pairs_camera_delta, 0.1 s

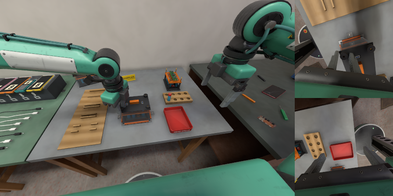R 247 -22 366, 0 71 70, 14 69 -71, 110. L -117 46 437, 0 70 71, 32 -67 66, 29. Base. Head -8 45. Camera 458, 0 -71 -71

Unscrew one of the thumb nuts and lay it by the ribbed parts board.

R: position x=+0 y=+0 z=+0 | L: position x=+0 y=+0 z=+0 rotation rx=-0.1 ry=+12.9 rz=+12.9 | base forward=+0 left=+0 turn_left=+0.0 | head pan=+0.2 tilt=+0.0
